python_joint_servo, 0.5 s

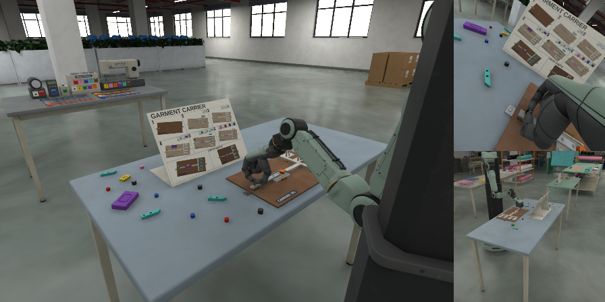R joints -45 5 110 14 -81 -12, 380 406 882, -10 3 -99, 48 88 -3, 3, tips 23 40 129, 24 69 131, 8 54 76, -14 52 67. Torso joints 691. Base. Camera -480 223 1387, 87 30 -40, 32 -95 0
arm.servo_j([-0.787, 0.085, 1.914, 0.247, -1.420, -0.212])
arm.gripper.move(0.003)
arm.move_thumb(0.023, 0.040, 0.129)
arm.move_index(0.024, 0.069, 0.131)
arm.move_middle(0.008, 0.054, 0.076)
arm.move_ring(-0.014, 0.052, 0.067)
torso.move(0.691)
base.move(0.000, 0.000, 0.000)

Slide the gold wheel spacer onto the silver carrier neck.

arm.servo_j([-0.787, 0.078, 1.897, 0.248, -1.394, -0.219])
arm.gripper.move(0.000)
arm.move_thumb(0.023, 0.040, 0.130)
arm.move_index(0.024, 0.068, 0.131)
arm.move_middle(0.008, 0.055, 0.076)
